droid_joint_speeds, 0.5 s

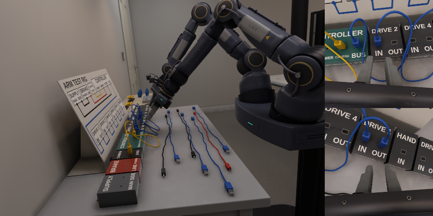R joints 2 36 -19 103 -10 7 -33, 564 -333 99, 51 -5 -86, 33 -91 25, 22. L joints -60 70 -33 86 -47 16 77, 569 -112 102, 66 -1 -75, -15 -98 -11, 22. Torso joints 536. Base. Camera 505 812 371, 0 -97 -25, -99 2 -10

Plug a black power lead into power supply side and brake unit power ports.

[-0.43, 0.05, -0.33, -0.15, -0.44, 0.71, -0.21, 0.80, 0.28, -0.30, 0.46, 0.06, -0.01, 0.38, -0.74, 0.80, 0.000, 0.000, 0.000, 0.000]
